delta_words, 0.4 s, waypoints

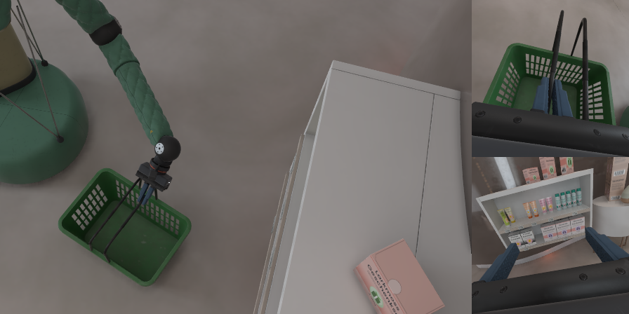R -608 1095 413, 93 11 -36, -36 -2 -93, 110. L -208 1788 635, -41 64 -65, -85 0 53, 8. Camera 2193, 6 91 41, 100 -6 0

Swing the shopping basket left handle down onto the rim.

R near 1 tipaway 0 L right 60 down 21 near 38 tipaway 0 close 1
